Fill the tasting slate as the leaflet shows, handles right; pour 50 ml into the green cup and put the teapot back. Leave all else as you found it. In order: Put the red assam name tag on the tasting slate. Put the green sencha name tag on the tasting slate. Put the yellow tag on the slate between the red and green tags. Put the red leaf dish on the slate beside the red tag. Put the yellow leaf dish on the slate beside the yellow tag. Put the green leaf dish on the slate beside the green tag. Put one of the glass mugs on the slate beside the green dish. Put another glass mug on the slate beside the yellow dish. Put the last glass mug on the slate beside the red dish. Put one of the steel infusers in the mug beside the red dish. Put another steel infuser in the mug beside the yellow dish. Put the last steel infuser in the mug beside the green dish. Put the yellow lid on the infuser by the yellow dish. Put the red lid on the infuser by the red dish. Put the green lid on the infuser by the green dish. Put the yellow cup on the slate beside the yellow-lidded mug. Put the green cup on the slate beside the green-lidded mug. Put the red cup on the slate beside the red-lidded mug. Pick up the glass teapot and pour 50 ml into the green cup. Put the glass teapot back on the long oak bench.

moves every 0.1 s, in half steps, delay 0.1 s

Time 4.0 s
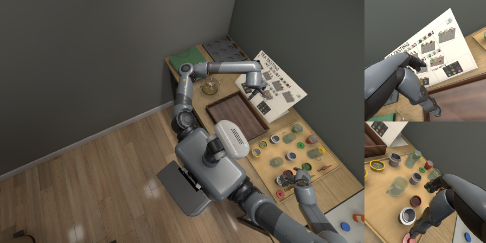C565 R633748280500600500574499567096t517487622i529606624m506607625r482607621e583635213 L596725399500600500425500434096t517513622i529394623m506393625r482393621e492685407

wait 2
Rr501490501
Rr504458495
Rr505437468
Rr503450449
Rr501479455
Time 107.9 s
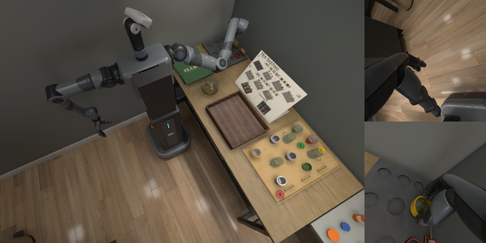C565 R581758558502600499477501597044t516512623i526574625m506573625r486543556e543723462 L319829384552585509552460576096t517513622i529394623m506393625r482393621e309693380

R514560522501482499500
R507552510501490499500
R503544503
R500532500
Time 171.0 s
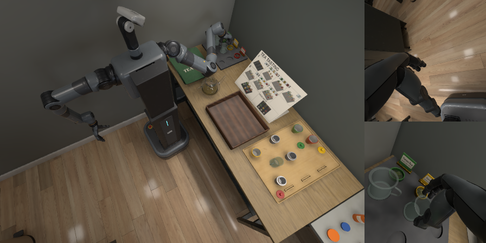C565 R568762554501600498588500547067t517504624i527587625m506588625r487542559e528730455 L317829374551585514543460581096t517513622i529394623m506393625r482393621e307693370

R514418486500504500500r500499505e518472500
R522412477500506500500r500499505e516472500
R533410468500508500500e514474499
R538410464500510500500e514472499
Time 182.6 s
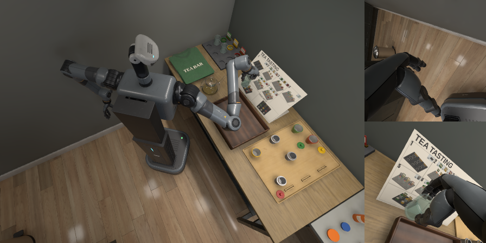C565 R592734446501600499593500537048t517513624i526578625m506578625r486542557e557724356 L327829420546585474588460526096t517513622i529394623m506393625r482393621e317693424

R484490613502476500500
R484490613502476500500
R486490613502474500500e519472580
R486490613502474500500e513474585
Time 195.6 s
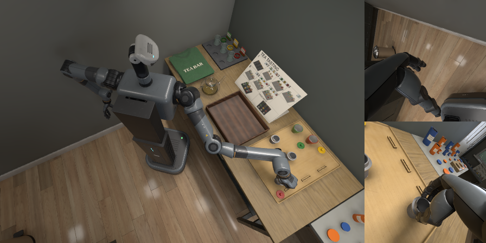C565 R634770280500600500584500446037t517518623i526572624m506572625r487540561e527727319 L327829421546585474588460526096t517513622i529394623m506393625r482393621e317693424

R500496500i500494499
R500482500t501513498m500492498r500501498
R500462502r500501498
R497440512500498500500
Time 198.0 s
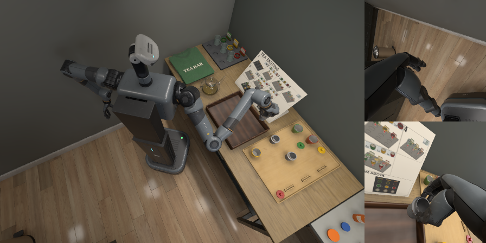C565 R613739381500600500600500502036t517518623i526571625m506571625r486542556e530734327 L327829421546585474588460526096t517513622i529394623m506393625r482393621e317693424

R480486611502480500500
R480484611500480502500
R478484609500482502500e553484541
R478486609502482500500e550482543
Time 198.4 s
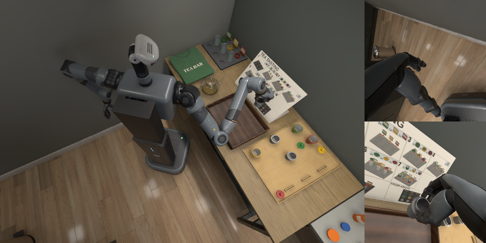C565 R608735405500600500599500516036t517518623i526571625m506571625r486542556e541732336 L327829421546585474588460526096t517513622i529394623m506393625r482393621e317693424

R478486609502482500500e550482549
R478484611502482500500e549480557
R478486611502482500500e547478560
R478486611502482500500e545474562
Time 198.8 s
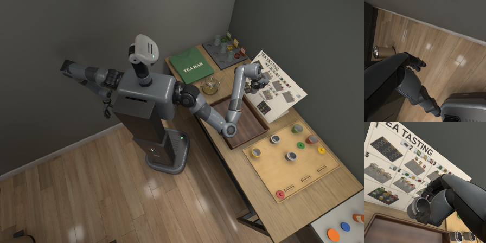C565 R603732428500600500596500529036t517518623i526571625m506571625r486542556e551727347 L327829421546585474588460526096t517513622i529394623m506393625r482393621e317693424

R478486609502482500500
R478484609502480500500
R478486611502480500500
R478486613502482500500
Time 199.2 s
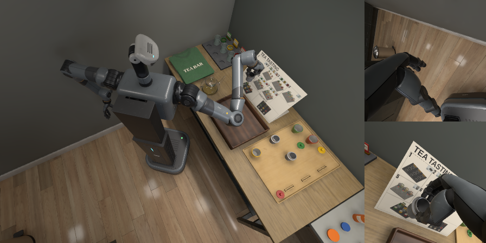C565 R598729452500600500591500542036t517518623i526571625m506571625r486542556e560720362 L327829421546585474588460526096t517513622i529394623m506393625r482393621e317693424

R478486611502482500500
R476484610502480500500
R476484612502480500500
R476486612504482500500
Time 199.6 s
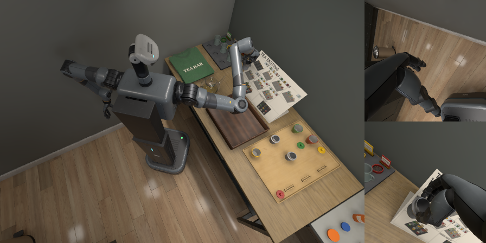C565 R594726475500600500585501553036t517518623i526571625m506571625r486542556e564714381 L327829421546585474588460526096t517513622i529394623m506393625r482393621e317693424

R476486612504482500500
R474488612502480500500t500515497
R474488612502480500500
R474494612502480500500
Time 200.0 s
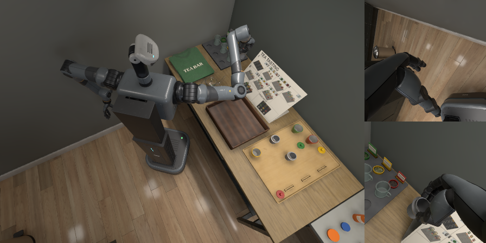C565 R589723498499600500577501564036t516518623i526571625m506571625r486542556e561711402 L327829421546585474588460526096t517513622i529394623m506393625r482393621e317693424

R474502610504480500500
R478516594504484498500
R481530575502486498500
R487540555502490500500
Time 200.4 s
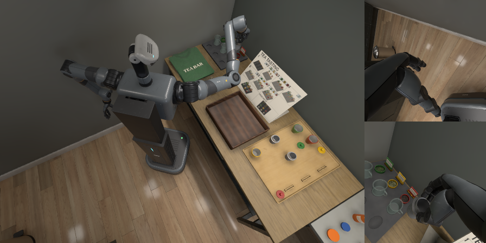C565 R584724520499600501569500573036t516518623i526571625m506571625r486542556e554709418 L327829421546585474588460526096t517513622i529394623m506393625r482393621e317693424

R490546539502494500500
R494550526502496500500
R494554518502496500500
R495556512
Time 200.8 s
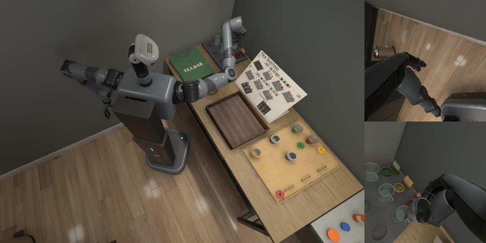C565 R583733528499600501565500576036t516518623i526571625m506571625r486542556e550711422 L327829421546585474588460526096t517513622i529394623m506393625r482393621e317693424

R495556506
R500546502e499514492
R500538500
R500520500
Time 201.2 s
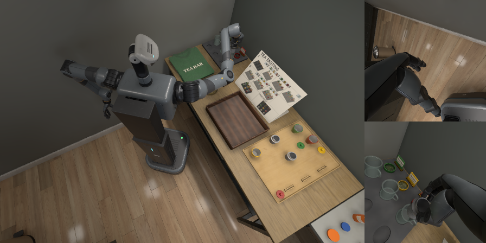C565 R582744529499600501565500576036t516518623i526571625m506571625r486542556e549714422 L327829421546585474588460526096t517513622i529394623m506393625r482393621e317693424

R498506500500498500500
hold
Rt502516497
R500500500
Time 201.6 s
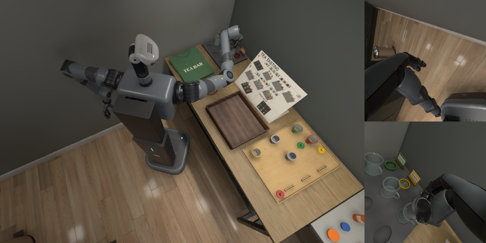C565 R582746529499600501564500577036t516518623i526571625m506571625r486542556e549715421 L327829421546585474588460526096t517513622i529394623m506393625r482393621e317693424

R498508502498500498500
R496516502
R498518502498500498500
R500516500
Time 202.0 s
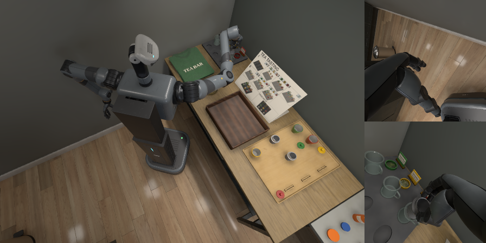C565 R582748529500600500564500577036t516518623i526571625m506571625r486542556e548716422 L327829421546585474588460526096t517513622i529394623m506393625r482393621e317693424

R500508500
hold
hold
R500512500
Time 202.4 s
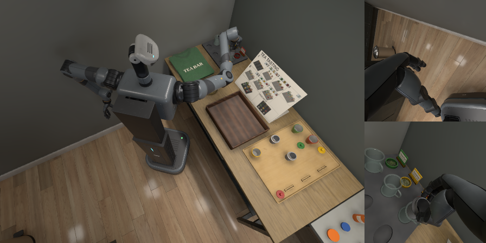C565 R582750529500600500564500577036t516518623i526571625m506571625r486542556e548716422 L327829421546585474588460526096t517513622i529394623m506393625r482393621e317693424

R500524500
R500534500
R500536500
R500532498
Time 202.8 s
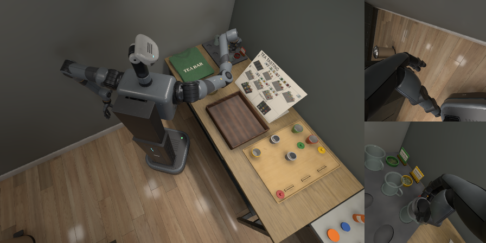C565 R582755530500600500564500577036t516518623i526571625m506571625r486542556e547718422 L327829421546585474588460526096t517513622i529394623m506393625r482393621e317693424

R500522500
R500512500
hold
hold
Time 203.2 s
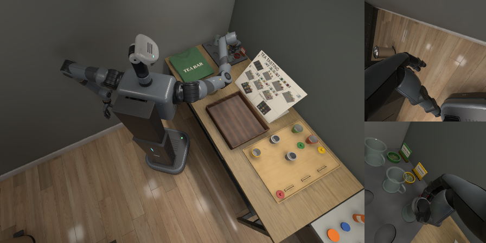C565 R582759530500600500564500577036t516518623i526571625m506571625r486542556e547719422 L327829421546585474588460526096t517513622i529394623m506393625r482393621e317693424

Rt502512498i500495499m500493498
Rt500504500i500498500m500498500
Rt500499500i500501500m500501500
Ri500501500m500501500
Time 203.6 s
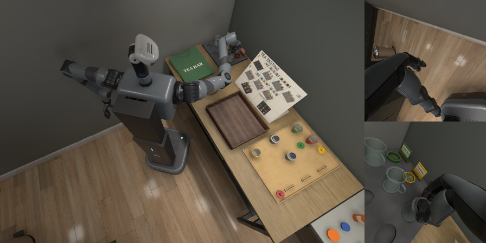C565 R582759530501600500564500577039t517517624i526572625m506572625r486542556e547719422 L327829421546585474588460526096t517513622i529394623m506393625r482393621e317693424

Rt500499500i500502500m500502500
R500498500t500498500i500503500m500502500
R500484500t500495500i501507500m500507500r500499502
R500464500t500492500i501509500m500510500r500499505
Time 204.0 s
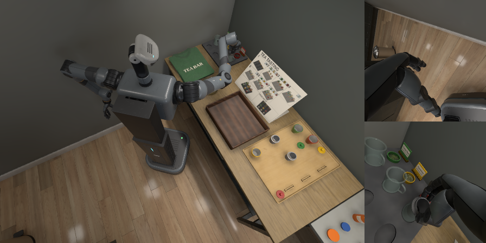C565 R582758529500600500564500577045t517514624i526576625m506576625r487542557e547719422 L327829421546585474588460526096t517513622i529394623m506393625r482393621e317693424

R500440496t500495500i501507500r500499505
R501424490500502500500t500499500r500499506
R502416478500504500500r500499505
R505420466500506500500i500501500r500499504e528476474
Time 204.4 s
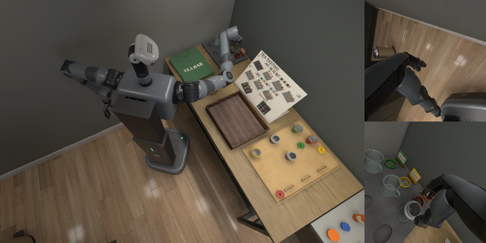C565 R582744527501600500565499576057t517510624i527583625m506583625r487540564e550715420 L327829421546585474588460526096t517513622i529394623m506393625r482393621e317693424

R509430445500510500500
R511444425500512500500r500500501
R510464407500514502500
R511484395498518502500
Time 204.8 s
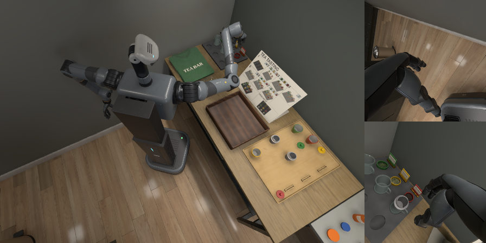C565 R584731512501600501571499570057t517510624i527583625m506584625r487540566e558714408 L327829421546585474588460526096t517513622i529394623m506393625r482393621e317693424

R514500391498518502500
R514508391498518500500
R514512389498518500500
R514512389498518502500
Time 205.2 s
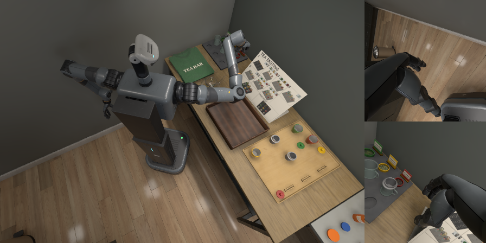C565 R586732489501600501580498560057t517510624i527583625m506584625r487540566e563716387 L327829421546585474588460526096t517513622i529394623m506393625r482393621e317693424

R514512389498518502500e505500402
R514514389498520502500
R514514389498520500500
R516514389498518500500
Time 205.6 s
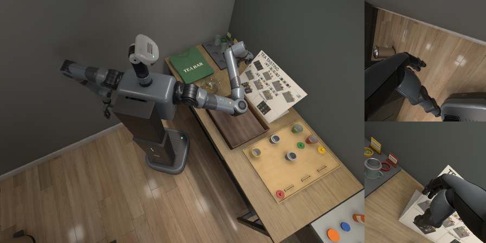C565 R589735466501600501587499549057t517510624i527583625m506584625r487540566e562718366 L327829420546585474588460526096t517513622i529394623m506393625r482393621e317693424

R520514389498518502500
R522514389498520502500
R526514390498520500500
R528514392498518500500
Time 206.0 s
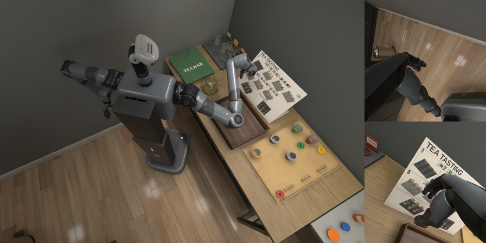C565 R593738442500600501593499537057t517510624i527583625m506584625r487540566e554724349 L327829421546585474588460526096t517513622i529394623m506393625r482393621e317693424

R530514392498518500500
R532514392498520500500e453512436
R536512393498520500500
R537512395498518500500
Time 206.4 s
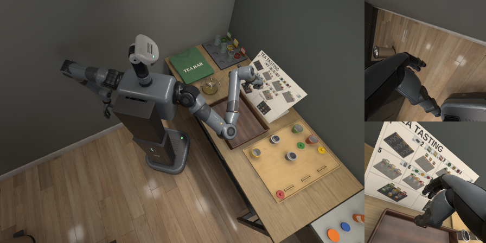C565 R600740420501600501597499524057t517510624i527583625m506584625r487540566e544728335 L327829421546585474588460526096t517513622i529394623m506393625r482393621e317693424

R537514397498518500500
R539514397498520500500
R541514397498520500500e461500464
R543512399498518500500e465496469
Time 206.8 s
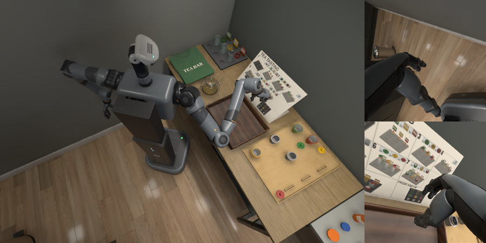C565 R609743398500600500600500510057t517510624i527583625m506584625r487540566e534729326 L327829421546585474588460526096t517513622i529394623m506393625r482393621e317693424

R545512402500518500500e470498475
R547512402500518500500e478498482
R551512404498518500500e483496484
R552512406498518500500e491494489
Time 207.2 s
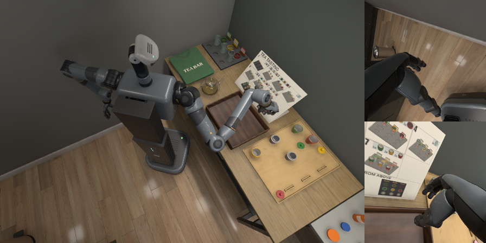C565 R619746377500600500600500497057t517510624i527583625m506584625r487540566e529729322 L327829421546585474588460526096t517513622i529394623m506393625r482393621e317693424

R556512407500518500500e497494494
R556512407500518498500e502492496
R558512409498518498500
R558512409498518498500
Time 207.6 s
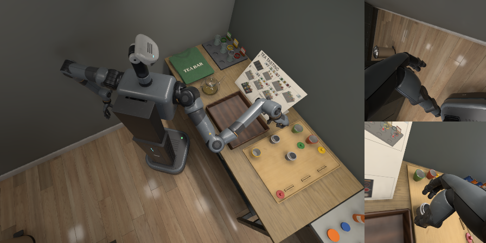C565 R632749357500600500599500483057t517510624i527583625m506584625r487540566e529727321 L327829421546585474588460526096t517513622i529394623m506393625r482393621e317693424

R558512409500518498500
R558512409500518500500
R558512411498518500500
R558510411498518498500
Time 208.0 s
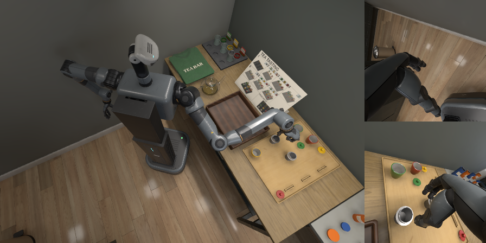C565 R645752337499600500595501470057t517510624i527583625m506584625r487540566e535724323 L327829421546585474588460526096t517513622i529394623m506393625r482393621e317693424

R556512413498516498500
R553514418498516498500
R542526435498514498500
R528540458498508498500
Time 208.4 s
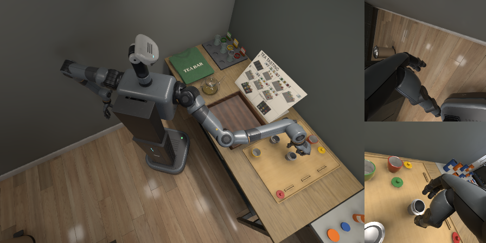C565 R655756320499600500591501459057t517510624i527583625m506584625r487540566e543719328 L327829421546585474588460526096t517513622i529394623m506393625r482393621e317693424

R516542479498504498500
R507534495
R502520500
hold
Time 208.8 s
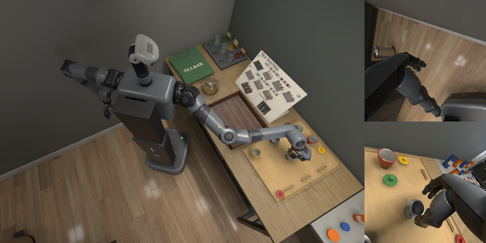C565 R658763317500600500591500458057t517510624i527583625m506584625r487540566e545720330 L327829421546585474588460526096t517513622i529394623m506393625r482393621e317693424

R500500502
hold
R500502500
R502514500
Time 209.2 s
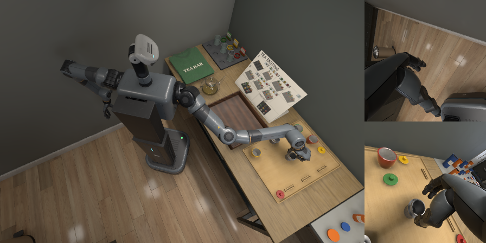C565 R658763317500600500591500458057t517510624i527583625m506584625r487540566e544721330 L327829421546585474588460526096t517513622i529394623m506393625r482393621e317693424

R502528500
R502534500
R500530500
R500516500
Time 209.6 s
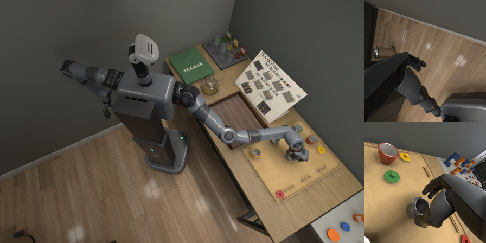C565 R658769317500600500591500458057t517510624i527583625m506584625r487540566e545722332 L327829421546585474588460526096t517513622i529394623m506393625r482393621e317693424

hold
hold
hold
Rt500505500i500495500m500495500
hold
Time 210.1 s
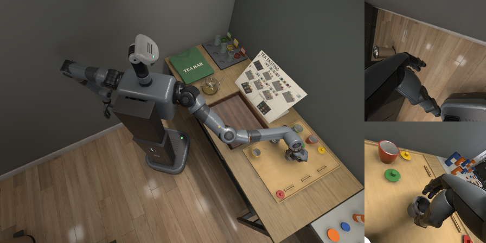C565 R658770317500600500591500458055t517511624i527582625m506582625r487540566e545722332 L327829421546585474588460526096t517513622i529394623m506393625r482393621e317693424

Rt500505500i500495500m500495500
Rt500504500i500495500m500494500
Rt500504500i500495500m500494500
Rt500504500i500495500m500494500
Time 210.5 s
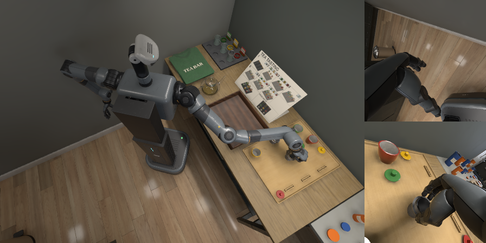C565 R658770317500600500591500458042t517517624i526575625m506575625r487540566e545722332 L327829421546585474588460526096t517513622i529394623m506393625r482393621e317693424

Rt500499500i500495500m500499500
Ri500495500
Rt500501500i500499500m500498499
Rt501508499i500498499m500495498
Rt501514498i500496499m500494498r500500497
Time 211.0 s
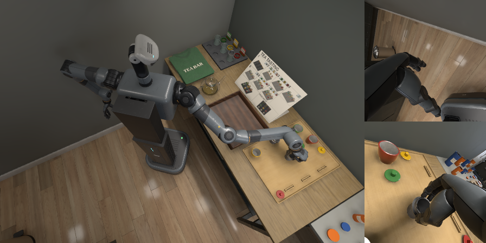C565 R658770317500600500591500458041t517515624i526572625m506574625r487540566e545722332 L327829421546585474588460526096t517513622i529394623m506393625r482393621e317693424

hold
Rm500493498r500500497
Ri500495499m500492498r500500497
Rr500500497
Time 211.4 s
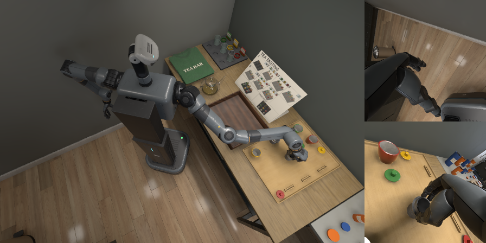C565 R658770317500600500591500458039t517517623i526572625m506574625r487540563e545722332 L327829421546585474588460526096t517513622i529394623m506393625r482393621e317693424

Rr500500497
hold
R500492500t501512498r500501497
R500476502t501513498
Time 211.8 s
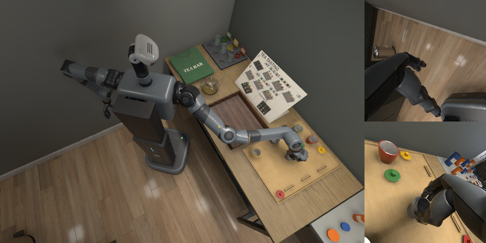C565 R658770317500600500591500458039t517517623i526571624m506574625r487540560e545722332 L327829421546585474588460526096t517513622i529394623m506393625r482393621e317693424

R495454508500498500500e494484481
R488436519500496500500m500491497r500501499e488484473
R476434540502494500500t501514498i500494499e478494472
R462448563502488500500t501515498m500490497r500501499
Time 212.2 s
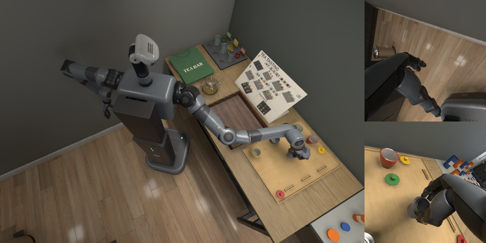C565 R656759320500600500591500460039t517518623i526572624m506574625r487542557e542720327 L327829420546585474588460526096t517513622i529394623m506393625r482393621e317693424

R453460580500486500500t501516498i499493499r500501499
R448466588500484502500
R448470590502484502500
R446472590502484502500t502516497m500489497
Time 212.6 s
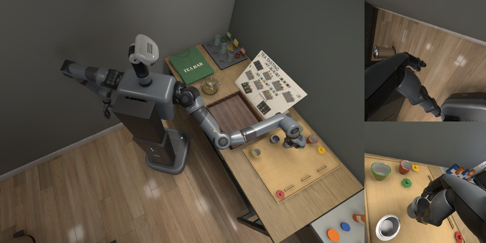C565 R646751337501600500595499470038t516518624i526571625m506574625r486543556e535724323 L327829421546585474588460526096t517513622i529394623m506393625r482393621e317693424

R446472590500482502500e483506490
R448470590500482502500e489502493
R448470592502484502500e494504497
R448472592502484502500e498504502
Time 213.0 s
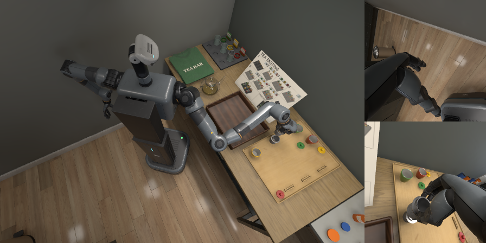C565 R634744356501600499598499481038t517518624i526572625m506574625r486543556e532725322 L327829421546585474588460526096t517513622i529394623m506393625r482393621e317693424

R448472592502482502500e504502504
R448470592502482502500
R450472588500484502500
R455474578500486500500
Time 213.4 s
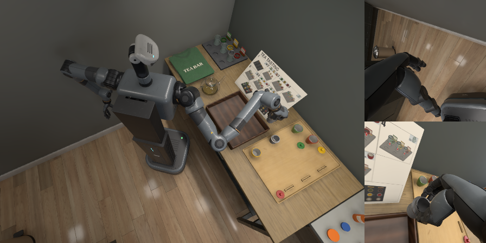C565 R623738375501600500600499494038t517518624i526572625m506574625r486543556e533726323 L327829421546585474588460526096t517513622i529394623m506393625r482393621e317693424

R464480561502490500500
R474486542502492502500
R486492525
R495496512
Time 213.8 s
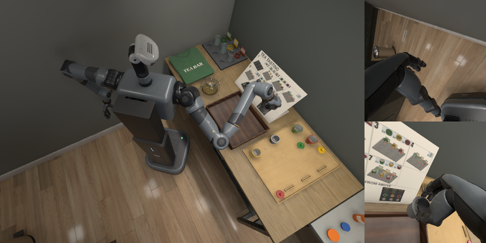C565 R615734387500600500600500501038t517518624i526572625m506574625r486543556e535726325 L327829421546585474588460526096t517513622i529394623m506393625r482393621e317693424

hold
hold
hold
B504500505
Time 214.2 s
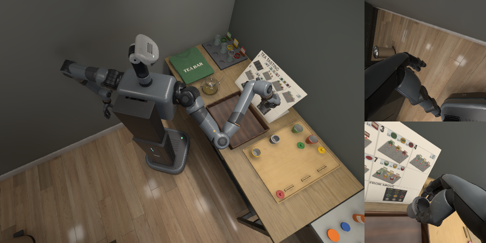C565 R615734387500600500600500501038t517518624i526572625m506574625r486543556e536726325 L327829421546585474588460526096t517513622i529394623m506393625r482393621e317693424

B515500518
B526501533
R501502512498498500500 B529501538
L499502504 B520501527
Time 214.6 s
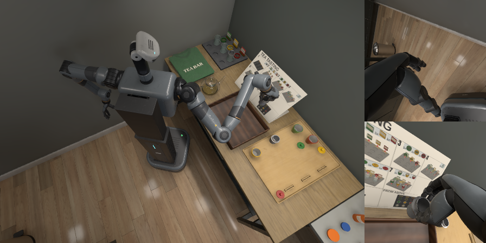C565 R615734410500600500600500509038t517518624i526572625m506574625r486543556e541726342 L326829421548585477586460533096t517513622i529394623m506393625r482393621e315693424

hold
R499496482 L499498492
hold
hold
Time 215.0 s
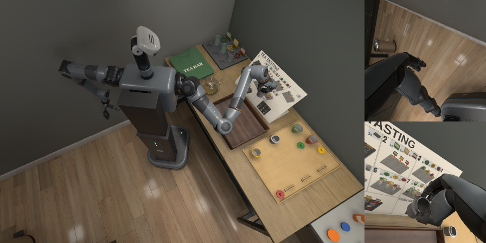C565 R615733413500600500599500511038t517518624i526572625m506574625r486543556e541726345 L325829420548585479585460534096t517513622i529394623m506393625r482393621e315693423

hold
hold
hold
hold
